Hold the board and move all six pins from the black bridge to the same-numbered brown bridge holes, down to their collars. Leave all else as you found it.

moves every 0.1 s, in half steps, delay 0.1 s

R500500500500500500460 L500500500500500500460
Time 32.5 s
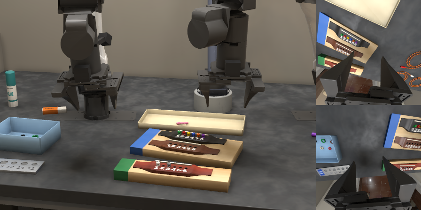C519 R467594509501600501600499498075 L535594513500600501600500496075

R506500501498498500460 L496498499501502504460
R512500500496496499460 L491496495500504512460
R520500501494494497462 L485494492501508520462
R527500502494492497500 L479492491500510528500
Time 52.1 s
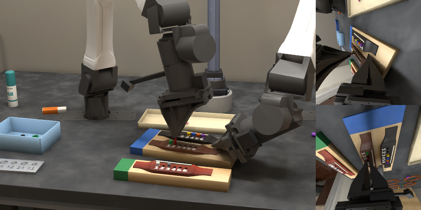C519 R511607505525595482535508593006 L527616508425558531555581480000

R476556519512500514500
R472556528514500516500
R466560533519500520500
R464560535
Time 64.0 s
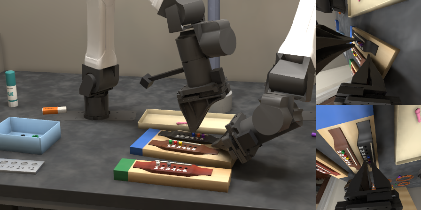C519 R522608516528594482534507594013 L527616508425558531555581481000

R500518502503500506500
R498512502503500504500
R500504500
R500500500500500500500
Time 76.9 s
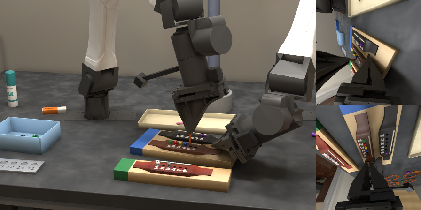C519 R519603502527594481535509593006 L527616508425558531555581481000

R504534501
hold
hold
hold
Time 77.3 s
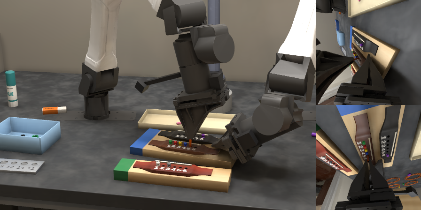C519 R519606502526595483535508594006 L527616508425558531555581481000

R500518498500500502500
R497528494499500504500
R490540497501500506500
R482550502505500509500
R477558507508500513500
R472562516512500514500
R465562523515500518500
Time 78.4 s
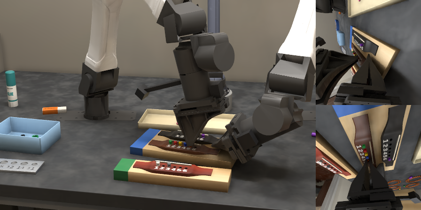C519 R519610502525595484534507594006 L527616508425558531555581481000

hold
R459550528
R474530518510500513500
R489508508503500506510
R493504507503500504507
hold
R493504507
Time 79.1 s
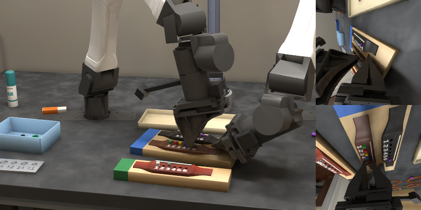C519 R519610502525595483534508594013 L527616508425558531555581481000

R493502507502500502500
R497486505502500500500
R499470504500502498500
R505460507498504498500
R515456510495506495500
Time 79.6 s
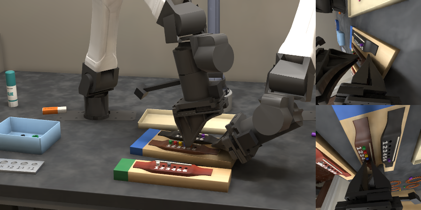C519 R519610502524596484534507594013 L527616508425558531555581481000

R527460523493508493500
R539472537490506489500
R545484550
R542496557493502491500
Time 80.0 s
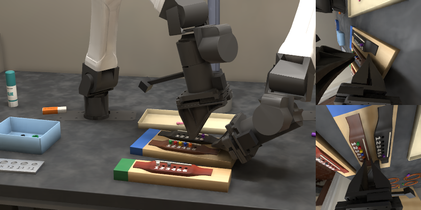C519 R523606507527594481535508593013 L527616508425558531555581481000

R531502550
R521502535495502495500
R512496516494502497500
R507492505494502497500
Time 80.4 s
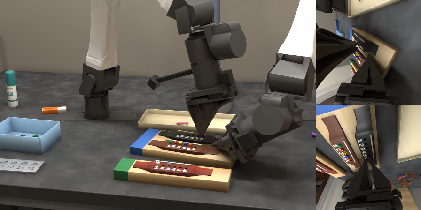C519 R527608514528594482534508594013 L527616508425558531555581481000

R504494499495502497500
R502496498498500498500
R502496498500500498500
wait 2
R506502497
R507510495
R507514495500500500500
R506520497502500502500
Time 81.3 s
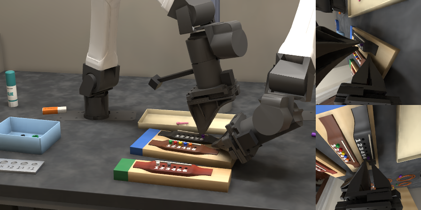C519 R527608514528594481535508594013 L527616508425558531555581481000

R504522499503500504500
R500524500503500506500
R498518502503500506500
R498514502
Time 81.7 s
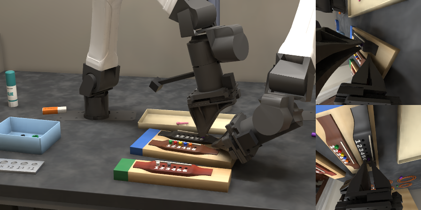C519 R527610514527595483534507594013 L527616508425558531555581481000

R498506502
R498500500500500500500
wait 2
R500500500500500500497
R500500500500500500497
R500500500500500500497
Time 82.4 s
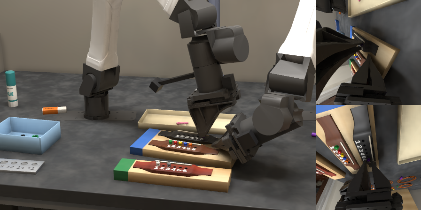C519 R527610514527595483534507594010 L527616508425558531555581481000

hold
R500496498500500500497
R501478496497500496500
R503456494497502492500
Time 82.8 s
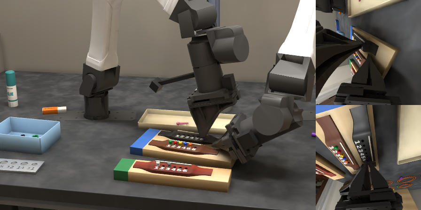C519 R527610514527595483534507594006 L527616508425558531555581481000

R501446494497502492506
R499438496
R496436501499502496500
R490438501502500500500
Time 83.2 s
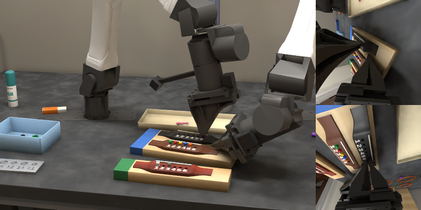C519 R527607514527595483535507594006 L527616508425558531555581481000

R485452494499498504500
R481470482497496508500
R483486466497494505500
R488488445496492499500
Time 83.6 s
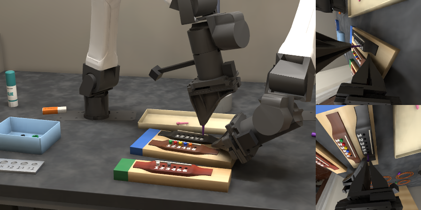C519 R526602513526595483534507594006 L527616508425558531555581481000

R488492427495494495500
R485500423495496495500
R482516444499498496500
R483526466502498500500
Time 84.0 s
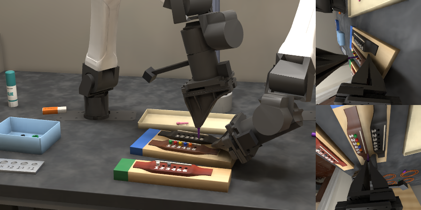C519 R522602502527594480535509593006 L527616508425558531555581481000

R492524483504498499500
hold
R500510500502498500500
R502500500500500500500
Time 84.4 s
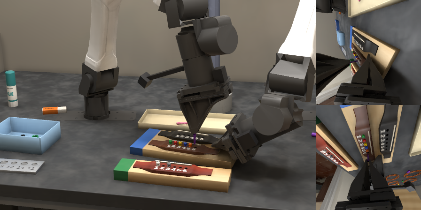C519 R521602501527594480535509593006 L527616508425558531555581481000

R502498500
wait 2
R506504499502500498500
R510510499
R510514501504498497500
R510518501504498499500
R508528501506498501500
R505538503509500505500
R505534503
hold
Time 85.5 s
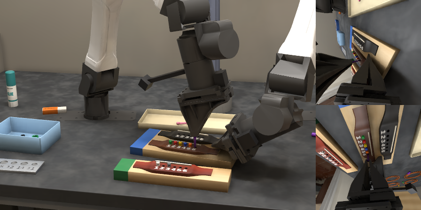C519 R522605501526595483534508594006 L527616508425558531555581481000

hold
R503514504504500501500
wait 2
R502520502500502502500
R502528500499502504500
R492540501501502506500
R482552502503502510500
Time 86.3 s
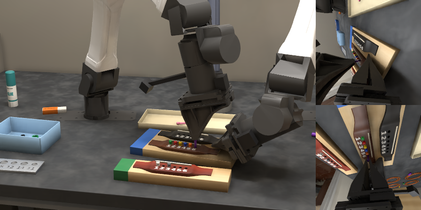C519 R522606501526595483534508594006 L527616508425558531555581481000

R475560507508502513500
R470562514512502516500
R465564523515500518500
R460568530517500522500
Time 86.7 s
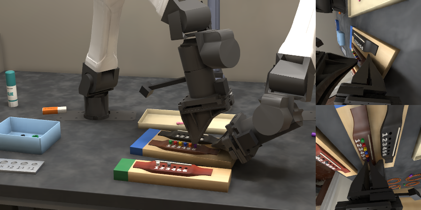C519 R522609501525595483535508593006 L527616508425558531555581481000

R458568532519500522500
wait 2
R474532518510500513500 L576644508486500439500
R489510508503500506510 L563624502487498449500
R493506507503500504507 L561620500
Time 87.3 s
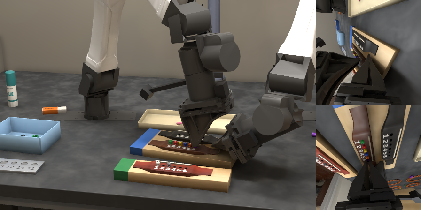C519 R522610501525595483535507594006 L527616508424558531555582481000

R493504507
L561620502485498450500
R493502509 L559618500487498451500
R495488509502500502500 L546598500488498459500
R497470508 L534576499492498469500
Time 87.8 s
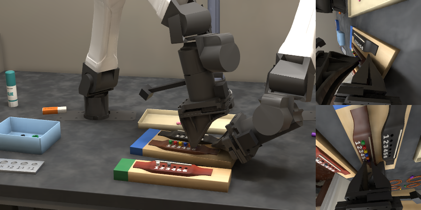C519 R521610501525595483534508594013 L527616508424558531554582481000

R495456509 L522552499493500479500
R493442509502500500527 L512526500496500488500
R487428512502498498500 L506498503499502494500
R480420515504498497500 L507468507502502498500
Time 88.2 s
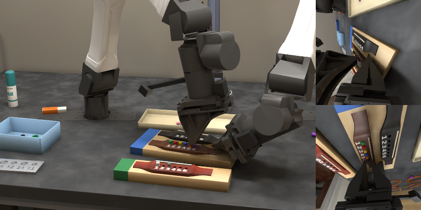C519 R521607502523596484534507594035 L527615508424557531554582481000

R474414518 L517446508504504497500
R468414518501498496500 L531426504502504500540
R464420517499498496500 L539404493
R464430517499498496500 L548394483495502505500
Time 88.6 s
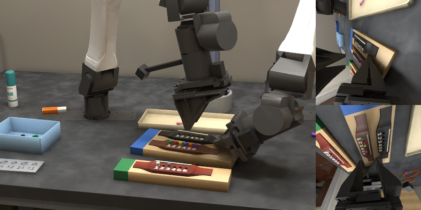C519 R518597503525596484534507594040 L529611509425557534555582483011

R471444512499498496500 L545404476493500507500
R481458507497498496500 L535424479493500507500
R488476504 L521456489497500505500
R496490503500500498500 L508484499500502502500
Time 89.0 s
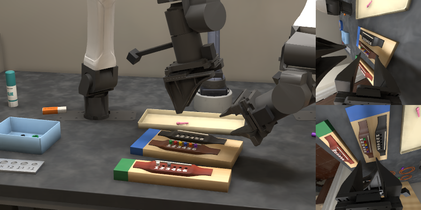C519 R514591504525595484535507594040 L535600504424558530554582480040

R498496500 L502494502
hold
hold
R500496500
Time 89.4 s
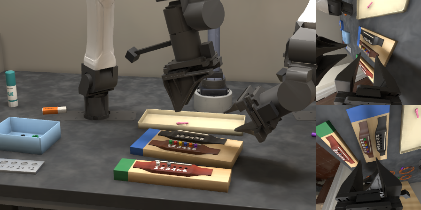C519 R514591504525595483534507594040 L535600505424558531554582481040

hold
hold
L498494498500500502500
hold
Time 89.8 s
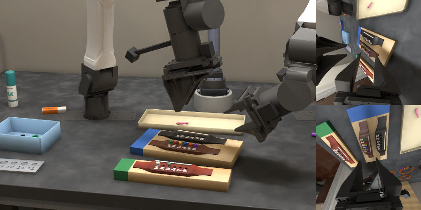C519 R514591504525595483534507594040 L536600505424558531554582481040

hold
hold
hold
hold
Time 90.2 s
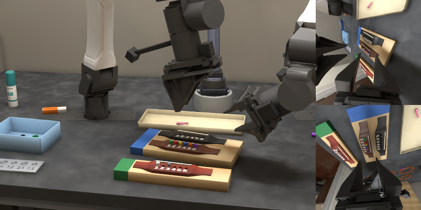C519 R514591504525595483534507594040 L535600505424558531554582481040

done
